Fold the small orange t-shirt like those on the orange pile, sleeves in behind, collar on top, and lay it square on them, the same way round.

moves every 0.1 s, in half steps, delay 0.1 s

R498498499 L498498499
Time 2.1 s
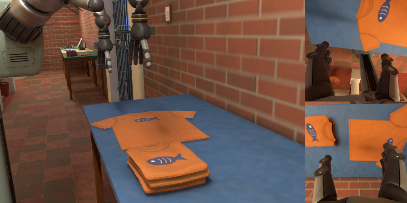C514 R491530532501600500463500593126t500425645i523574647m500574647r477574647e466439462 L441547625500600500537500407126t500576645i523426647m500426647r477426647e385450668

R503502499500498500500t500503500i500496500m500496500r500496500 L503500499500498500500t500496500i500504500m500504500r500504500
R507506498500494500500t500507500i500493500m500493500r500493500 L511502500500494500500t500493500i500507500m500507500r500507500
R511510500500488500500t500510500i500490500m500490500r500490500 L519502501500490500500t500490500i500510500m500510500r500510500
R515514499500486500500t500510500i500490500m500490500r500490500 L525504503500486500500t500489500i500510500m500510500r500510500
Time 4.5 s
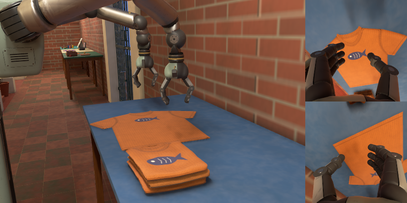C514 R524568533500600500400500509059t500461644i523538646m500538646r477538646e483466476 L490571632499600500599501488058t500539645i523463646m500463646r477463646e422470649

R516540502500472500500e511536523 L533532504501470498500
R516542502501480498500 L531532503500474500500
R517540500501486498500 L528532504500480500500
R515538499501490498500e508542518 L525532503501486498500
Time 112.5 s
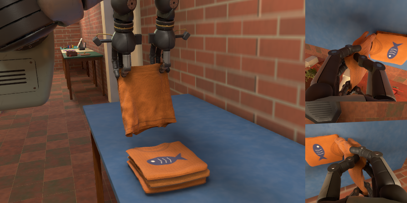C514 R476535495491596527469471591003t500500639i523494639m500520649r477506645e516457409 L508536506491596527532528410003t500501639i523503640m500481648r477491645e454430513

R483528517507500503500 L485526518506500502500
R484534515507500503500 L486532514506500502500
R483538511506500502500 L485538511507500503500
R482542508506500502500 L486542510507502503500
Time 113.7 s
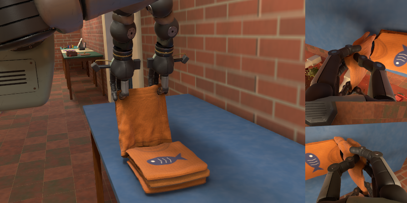C514 R474554493489593534469464588003t500500639i523494639m500520649r477506645e522469407 L505555504488593534531536412003t500501639i523503640m500481648r477491645e465441513

R509510459496500499500 L513508460498500499500
R508508462 L514506463496500499500
R507508464 L512506464
R506508466497502501500 L510506468
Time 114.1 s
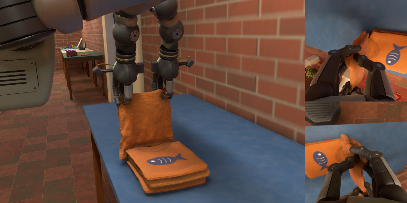C514 R477556484490594533469466589003t500500639i523494639m500520649r477506645e525470401 L509558495489594532531534411003t500501639i523503640m500481648r477491645e470444508

R508506469e509498478 L511504470499500497500
R506506472498500499500 L510502474
R505504476 L508502479498500499500e514514492
R503504482498500499500 L506502483e513518499
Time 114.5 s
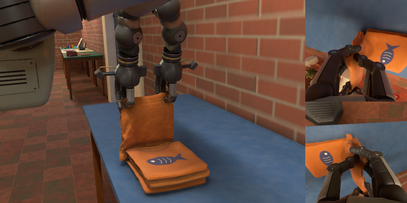C514 R480558478490594532469467589003t500500639i523494639m500520649r477506645e527470397 L511559489489594531531533411003t500501639i523503640m500481648r477491645e472445505

R501502485 L506500485e511518500
R500502489
L500498496
hold
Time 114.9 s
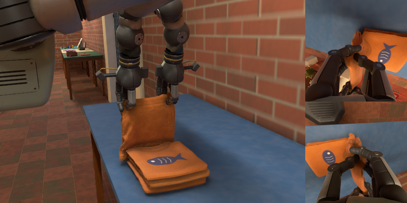C514 R481558475490594531469467589003t500500639i523494639m500520649r477507645e528470394 L512560487489595531531532411003t500501639i523503640m500481648r477491645e474448505

R494498498
L500496500
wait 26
R498500493 L503498493
R502502488 L505500487
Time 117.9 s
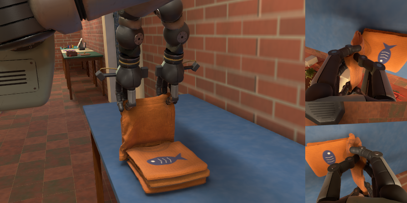C514 R481558475490595531469467589003t500500639i523494639m500520649r477507645e528470394 L512560486489595531531532411003t500501639i523503640m500481648r477491645e474448505

R505506481 L509502482
R509506478 L510502478e514518492
R510508474 L512504475498500499500e515522493
R511510472498500499500 L514508473e519526490
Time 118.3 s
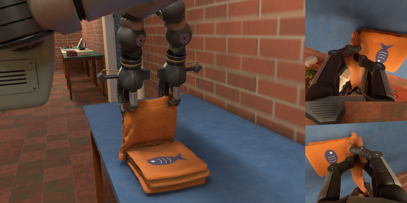C514 R482559472490594531469467589003t500500639i523494639m500520649r477507645e529471391 L514561483489595531531532411003t500501639i523503640m500481648r477491645e476450503

R511512470 L515510471e519526484
R512512468 L514512469e520530482
R513516464 L515514465e520530480
R513518464 L515516465498500499500e520532480
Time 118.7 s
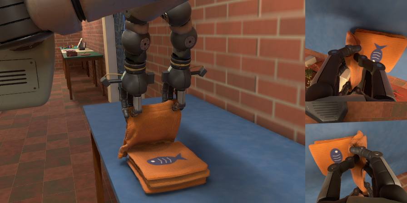C514 R486562466490595530469468589003t500500639i523494639m500520649r477506645e531472385 L517563477489595530531532411003t500501639i523503640m500481648r477491645e480456500

R513520464498500499500 L515518465e519530477
R513522464 L515520465e517526472
R511524466 L513522466e516530474
R509524465 L512524468499500497500e516532474
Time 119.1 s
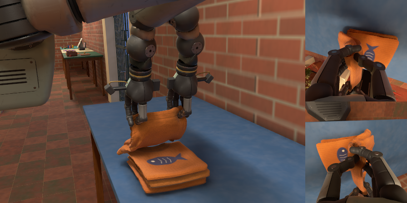C514 R490566459490595530468469590003t500500639i523494639m500520649r477506645e533475378 L521568470489595529532531410003t500501639i523503640m500481648r477491645e484461495

R508526467 L512524468e515530471
R508528469 L509526469e516538476
R507530471497502501500 L509528471e515542478
R507530471 L509530476e512540479
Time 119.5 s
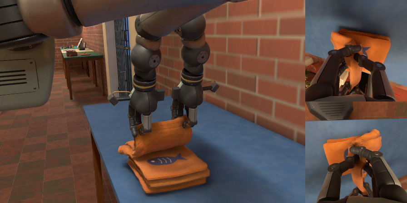C514 R492572452490595530468469590003t500500639i523494639m500520649r477506645e535479371 L523573463490595529532530410003t500501639i523503640m500481648r477491645e487468489

R505530474498500499500 L509530478
R505530476 L506528479
R501528479 L505526481498500499500e507530481
R501526481 L504526484e507536488
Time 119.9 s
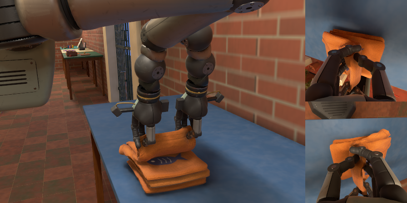C514 R495579447491595529469470590003t500500639i523494639m500520649r477506645e535483366 L526580457490595529532530410003t500501639i523503640m500481648r477491645e490475484

R502522484 L504522489e506530485
R501520487 L504518491e504528489
R498518489 L502514490
R497514490 L500512494
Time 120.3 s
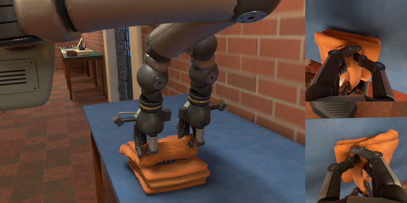C514 R496584443491595529469470590003t500500639i523494639m500520649r477507645e536487363 L527585454490595528532530410003t500501639i523503640m500481648r477490645e491482482

L499506497
R496502499
hold
hold
R499502497 L500500500
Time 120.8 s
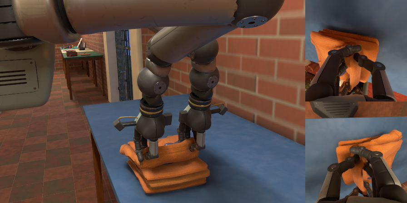C514 R496586442491595529468470590003t500500639i523494639m500520649r477507645e536488361 L527587453490596528532530410003t500501639i523503640m500481648r477490645e491484480

R500504496 L503504497
R500508494 L506506496
R504508491 L507506494
R504508491 L505504493
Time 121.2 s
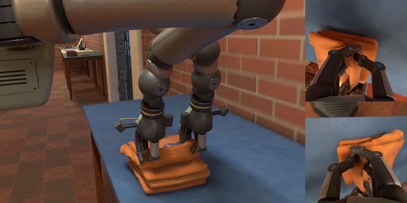C514 R497587441491595529468470590003t500500639i523494639m500520649r477507645e536489360 L528588452490595528532530410003t500501639i523503640m500481648r477490645e491485479

R502506494 L504504495
R499504497
hold
hold
Lt500483489
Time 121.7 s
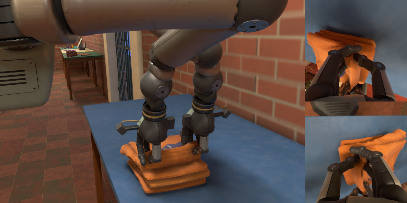C514 R498588440491595529468470590003t500500639i523494639m500520649r477507645e535490359 L529589451490595528532530410003t500501639i523503640m500481648r477490645e491486477

R497500497t500513492i500503502m500476491r500489495 Lt500488494i500498502m500520493r500511496
Rt500501500i500510505m500483495r500497499 L500500500t500491496i500495503m500518494r500509497
R499500497t500488505i500517507m500491497r500505501 Lt500495498i500494503m500516495r500507497
R499500497t500485506i500516506m500493498r500506501 L498500499t500503502i500490504m500511497r500503499
Rt500485505i500513504m500492497r500506501 Lt500511504i500488504m500507498r500498500
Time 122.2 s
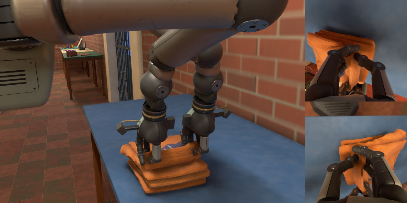C514 R498588440491595529469470590004t500499640i523499642m500520649r477508646e535490359 L529589451490595528532530410004t500502640i523500642m500481648r477489646e491486477

Rt500488503i500510502m500493497 Lt500512504i500489503m500506498
Rt500492502i500507501m500494497r500501500 L497498501t500511503i500491503m500506498r500498500
Rt500494501i500506501 Lt500508502m500505498r500498500
Rt500495501i500502500m500500499r500502500 Lt500508502i500496501m500502499r500495501
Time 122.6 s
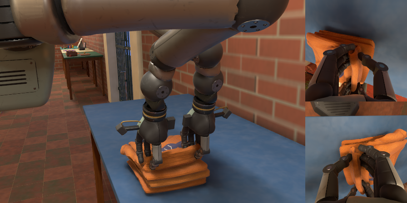C514 R498588440491595528469470590013t500482646i523515647m500513646r477514647e535490358 L529589450490596528532530410012t500514644i523488646m500484647r477488646e491486477

R498498499t500496500i500500499r500502500 Lt500505501i500499500m500502499r500496501
Rt500499499i500501499m500505500r500504500 L498498499t500507500i500496499m500497499r500493500
R498498499t500501499m500506501 Lt500502499r500494500
R498498499t500502499 Lt500500499i500497500m500496500r500495500
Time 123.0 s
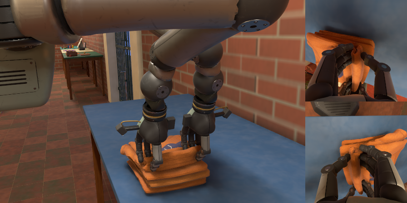C514 R498588439491595528469470590018t500478646i523517647m500513645r477516647e535490358 L529589450490596528532529410017t500521646i523484647m500486646r477483647e491486477

Ri500501500m500504501r500502500 Li500498500m500496500r500496500
Rt500499500i500503500m500504501r500503500 Lt500501499i500497500m500496500r500498500
R498498499 L498498499t500501500m500497501r500500501
Ri500502500 Lr500501500
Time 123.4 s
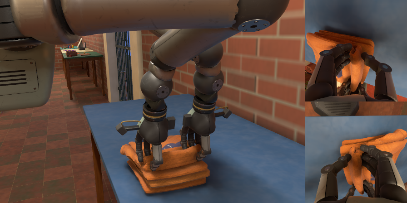C514 R498588439491595528469470590022t500479645i523519646m500519646r477519647e535489358 L529589450490596528532530410023t500522645i523481646m500481646r477478646e491486476

Lt500502500i500498500m500498501r500499500
Rt500497500i500503500m500503500r500503500 Lt500503500i500497500m500497500
Lr500498500e500512500
hold
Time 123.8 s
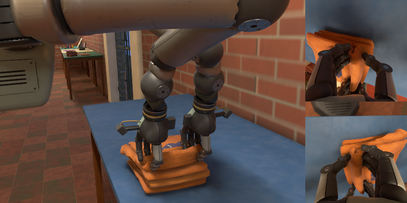C514 R498588439491595528469470590026t500477645i523521646m500521647r477521647e535489358 L530589450490596528532530410028t500524645i523478646m500478647r477478647e491486476

L497498501
hold
R498498499 Lt500501500i500499500m500499500r500499500
Rt500497500i500503500m500503500r500503500 Lt500502500i500497500m500497500r500497500
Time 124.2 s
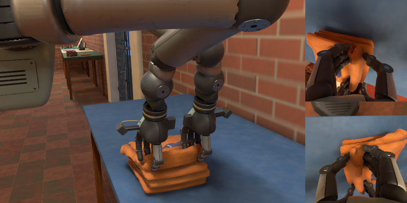C514 R498588439491595528469470590030t500475645i523524647m500523647r477523647e535489358 L530589450490596528532529410031t500525645i523476646m500477647r477477647e491487477

hold
Ri500502500 L498498499t500502500m500498500
hold
L496498500
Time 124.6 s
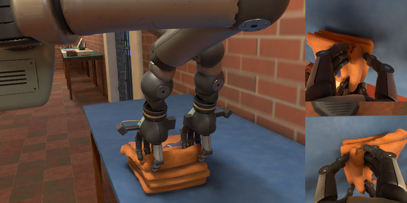C514 R498588439491595528469470590035t500473645i523526647m500525647r477526647e535489357 L530589450490596528532529410035t500527645i523474646m500474647r477474647e491487476

Lt500501500m500499500r500499500
R498498499t500497500i500503500m500503500r500503500 Lt500503500i500498500m500497500r500497500
L497498501
Ri500502500 L498498499r500498500
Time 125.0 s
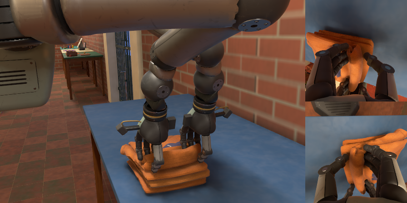C514 R498588439491595528469470590038t500471645i523527647m500527647r477527647e535489357 L530589450490596528532529410039t500529645i523473646m500473647r477473647e491487476

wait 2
Lt500501500i500499500r500499500
Rt500497500i500503500m500503500r500502500 Lt500503500i500497500m500497500r500497500
R498498499 L497498501
Lt500502500m500498500
Rm500501500
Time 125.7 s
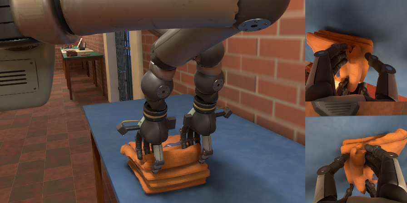C514 R498588438491595528469470590045t500468645i523530647m500530647r477530647e535489357 L530589449490596528532529410045t500532645i523470647m500470647r477470647e491487476

hold
Lt500501500i500499500m500499500
Rt500497500i500503500m500503500r500503500 Lt500503500i500497500m500497500r500497500
L498498499
R498498499
Ri500501500
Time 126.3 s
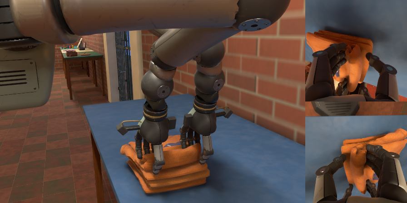C514 R498588438491595528469470590050t500465645i523533647m500533647r477533647e535489357 L530589449490596528532529410050t500535645i523467646m500467647r477467647e491487476

hold
Lt500501500i500499500m500499500
Rt500497500i500503500m500503500r500503500 Lt500503500i500497500m500497500r500497500
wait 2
Rt500499500i500501500m500501500 Lt500501500m500499500r500499500
R498498499t500497500i500503500m500503500r500504500 L498496499t500503500i500497500m500497500r500497500
Lt500503500
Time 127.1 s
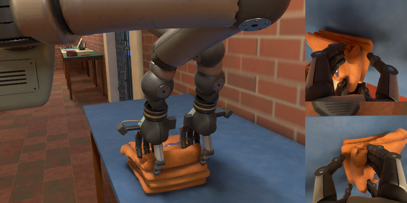C514 R499588438491595528469470590056t500463645i523536647m500536647r477535647e535489356 L530589449490596528532529410055t500537645i523464646m500464646r477464647e491487476

Lm500497500
hold
R497494501 L498494499
R497488501498500499500 L499488497498500499500e500488500
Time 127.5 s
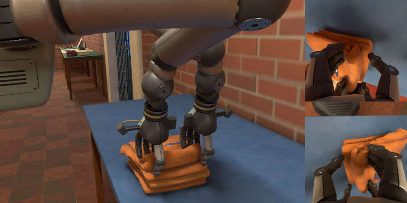C514 R499587438491595528469470590061t500460645i523539647m500538647r477539647e535489356 L530588449490596528532530410060t500540645i523462646m500462646r477462647e491486475

R498482499496500499500 L497482497496500499500e498478499
R496478499496500499500e499478508 L496478499496500499500e499476504
R498472499496500499500e500472506 L498472499496500499500e498478506
R499468497496500499500 L498468499496500499500e497472507
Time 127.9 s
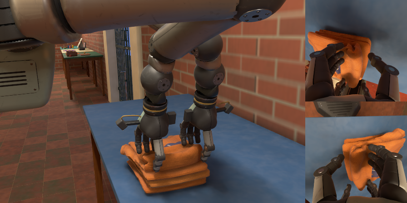C514 R499583438491596526469472591061t500460645i523539647m500538647r477539647e535486357 L530584448491596526532527409061t500540645i523461646m500461646r477462647e491482476

R500466494494500498500 L498466499494500498500e494466515
R500464494494500498500 L499462502491500496500e492456521
R500462489 L498460510489500496500e489450530
R499458485496500499500 L498458516489500496500e488456538
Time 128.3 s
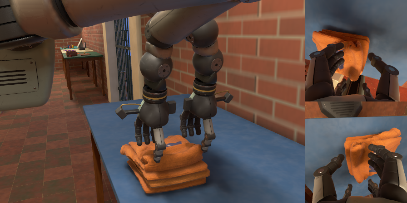C514 R499576436492597523468476592061t500460645i523539647m500539647r477539647e535479358 L531577448493598521532522408061t500540645i523461646m500461646r477461647e490474479

R498460482496500499500 L500460522488500498500
R498462482496500500500 L502462522488500498500
R500466478496500500500 L503466525489500496500
R499468480496500499500 L502470524491500496500
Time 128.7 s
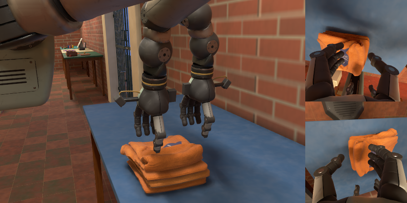C514 R500568432493598521468478592061t500460645i523539647m500539647r477539647e533473354 L531569452495599512533513407061t500540645i523461646m500461646r477461647e487466489

R497474484 L500474522493500497500
R498480489 L498478516
R498488493497500501500 L498488510497500501500
R497494497
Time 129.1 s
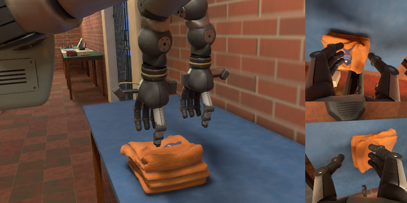C514 R500563428493598520468479593061t500460645i523539647m500539647r477539647e532469350 L532564456497600508533508406061t500540645i523461646m500461646r477461647e484463497

hold
hold
R496504505 L494502498
R496508511 L493506495
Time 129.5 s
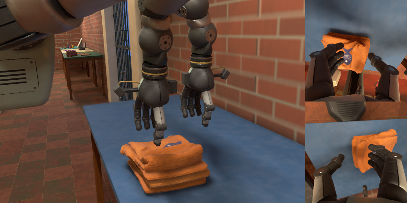C514 R500563428493598519468480593061t500460645i523539647m500539647r477539647e532469350 L532564456496600507533508406061t500540645i523461646m500461646r477461647e484463497

R495510513499500497500 L493512491
R496512516497500497500 L493514489
R495516518 L492514488503500499500
R494518517498500499500 L492516488
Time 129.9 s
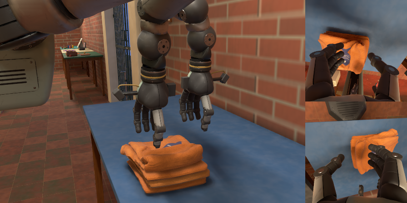C514 R499565431494598517468482593061t500460645i523539647m500539647r477539647e533470355 L531567454497600508533508406061t500540645i523461646m500461646r477461647e485464496

R494518517496500499500 L490518486502500501500
R495520518 L490520486502500501500
R496522516497500497500 L492522486
R495522513497500497500 L494522487502500501500
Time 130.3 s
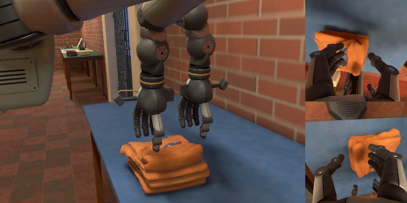C514 R499570435495599515468484593061t500460645i523539647m500539647r477539647e534472362 L530571451496599509533510406061t500540645i523461646m500461646r477461647e486467493

R496524511496500499500e501510530 L494522487
R496526509496500499500e499508532 L496524488503500499500
R496526505496500499500e503514520 L498526489
R497526501 L499528491
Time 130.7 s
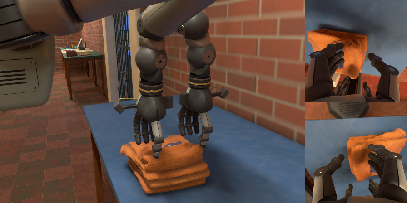C514 R498576437496599512468487594061t500460645i523539647m500539647r477539647e534474369 L530577448496599511533512406061t500540645i523461646m500461646r477461647e488470490

R500528496 L500528494
R500530494 L500530496
R501526492 L501526496500500500500
R501524492 L500526494
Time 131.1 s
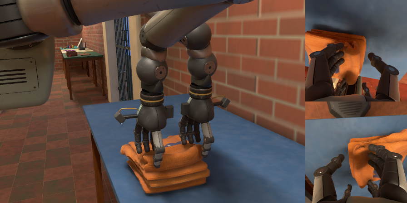C514 R499582436496599512468488594061t500460645i523539647m500539647r477539647e535479370 L530583446496599511533512406061t500540645i523461646m500461646r477461647e489475487

R501524487 L502524490
R503522486 L503522486
R504518484 L505518482
R505514482 L505514481e504522478
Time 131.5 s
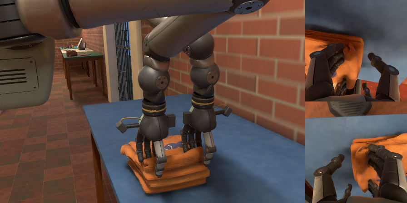C514 R500587433496599512468488594061t500460645i523539647m500539647r477539647e535483368 L531588444496599511533512406061t500540645i523461646m500461646r477461647e490479484

R505508482 L505508482e504526484
R505504482 L503504482e503524486
R505502482 L505500482
R505502481 L505502481
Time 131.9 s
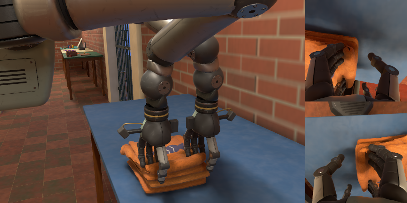C514 R501590429496599512468487594062t500460645i523539647m500539647r477540647e535485363 L533591440496599511533512406062t500540645i523461646m500461646r477460647e491483480

R505498482r500499499e499494480 L505500481r500502500
R505496482e498492482 L504496484
R503488486e498488482 L502488488r500503500
R502482490r500499500 L502480490
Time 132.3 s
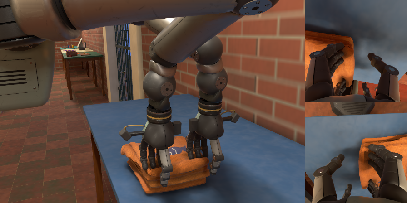C514 R503589425496599512468487594062t500460645i523539647m500539647r477539646e535484358 L534590436496599511533512406062t500540645i523461646m500461646r477459647e491484476

R500478494 L500476494r500503500
R499476497 L499476497e498482493
R498474499 L498474499r500500499e498478495
R498472499 L498472499r500499500
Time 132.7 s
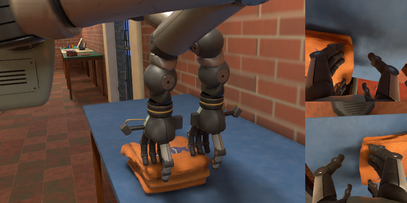C514 R504585423496599512468488594062t500460645i523539647m500539647r477539646e535481356 L535586434496599511533512406062t500540645i523461646m500461646r477462647e491481474

R497472501r500501500 L498474499
R497474501 L497474501
R500476500 L496474500
R498478499 L496476500
